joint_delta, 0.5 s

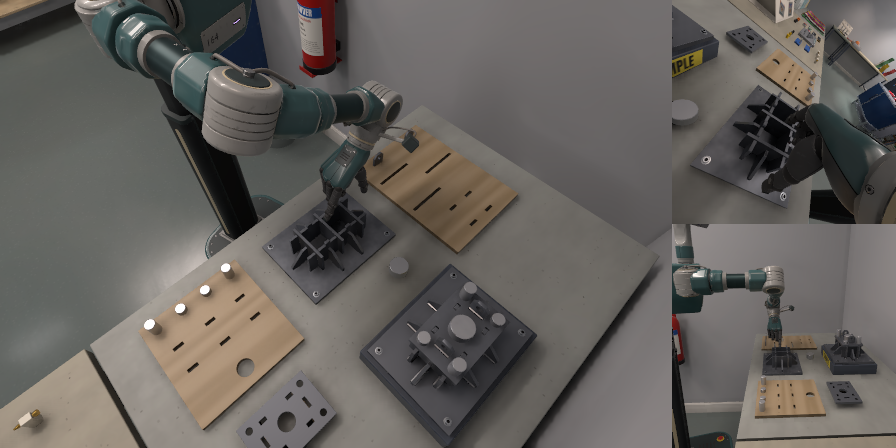R joints 93 15 -120 94 -90 102 4, 470 -87 943, 5 -9 -100, -25 -97 7, 71, tips 15 -12 123, 15 104 124, 6 44 74, -10 41 66, -21 39 60. Torso joints 775. Base. Camera 730 -512 1641, -30 44 -84, 85 53 -2

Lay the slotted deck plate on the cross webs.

R521562492516480485450481t500512501i500487501m500500500r500500500l500500500
